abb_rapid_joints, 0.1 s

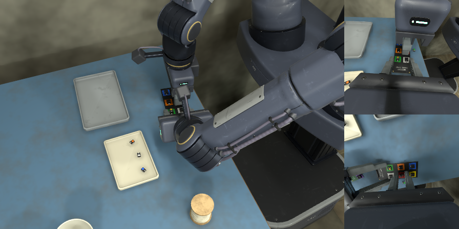R joints -45 44 -29 101 2 46 37, 441 -49 819, 0 0 -100, -28 -96 0, 17. L joints -3 52 0 91 40 59 51, 463 -5 816, -23 -79 -57, -96 28 0, 42. Torso joints 423. Camera 736 463 1511, -30 -53 -79, -88 47 1
T_ROB_R: MoveAbsJ [-44.6,44.4,-28.9,100.8,1.6,46.3,36.8], vmax, fine, tool0;
T_ROB_R: g_MoveTo 16.9;
T_ROB_L: MoveAbsJ [-2.6,51.7,-0.2,91.1,40.5,58.8,50.6], vmax, fine, tool0;
T_ROB_L: g_MoveTo 41.6;
Set_torso [423.3];

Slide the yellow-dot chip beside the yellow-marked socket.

T_ROB_R: MoveAbsJ [-44.7,43.9,-29.0,100.5,1.5,47.0,36.8], vmax, fine, tool0;
T_ROB_R: g_MoveTo 23.9;
T_ROB_L: MoveAbsJ [-2.9,52.3,-0.7,91.3,39.9,57.6,50.6], vmax, fine, tool0;
Set_torso [422.5];
